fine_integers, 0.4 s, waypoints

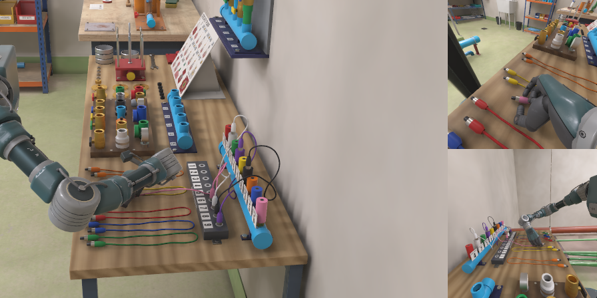R 378 -73 5, -49 -8 -87, -16 99 0, 12, tips 17 28 107, 17 67 108, 6 43 74, -10 40 66, -21 39 59. Base. Camera 369 -1564 915, 18 88 -44, 98 -18 5
37822,-7270,526,2083,-26098,614,1176,1739,2827,10652,1726,6661,10778,643,4345,7435,-1019,4010,6613,-2148,3856,5918,0,0,0

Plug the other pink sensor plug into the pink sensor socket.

37708,-6736,-138,2092,-26094,623,1184,1736,2820,10652,1719,6613,10777,641,4349,7476,-1041,4037,6572,-2100,3863,5887,-1,-4,-1
